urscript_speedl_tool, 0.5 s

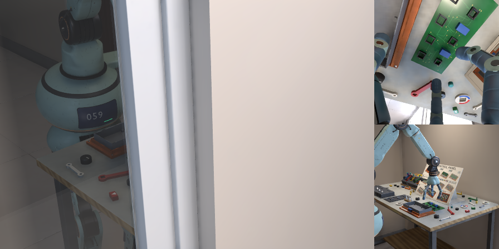R -145 819 1652, 1 100 1, 63 0 -78, 90, tips 0 -79 146, 35 20 147, -35 20 147. Base. Camera 905, -2 44 90, 100 4 0

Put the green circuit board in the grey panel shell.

speedl(in_tool([-0.006, 0.039, 0.037, 0.00, -0.01, 0.01]), a=5)
rq_move(137)
set_thumb([0.000, 0.014, 0.002])
set_index([-0.015, -0.008, -0.002])
set_middle([0.014, -0.008, -0.002])
set_base([0.000, 0.000, 0.000])
